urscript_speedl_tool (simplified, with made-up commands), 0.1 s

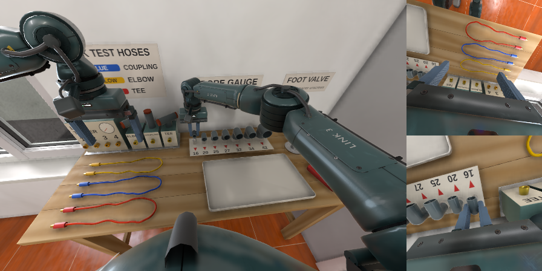R -41 399 473, 0 100 0, -99 0 -10, 19. L -224 233 256, 0 100 0, -99 0 -11, 110. Base. Camera 480, 0 66 75, 100 0 0

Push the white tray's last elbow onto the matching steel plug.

right: speedl(in_tool([-0.001, 0.001, 0.018, 0.00, 0.00, 0.00]), a=5)
right: rq_move(255)
left: speedl(in_tool([0.000, 0.000, 0.000, 0.00, 0.00, 0.00]), a=5)
left: rq_move(0)
set_base([0.000, 0.000, 0.00])
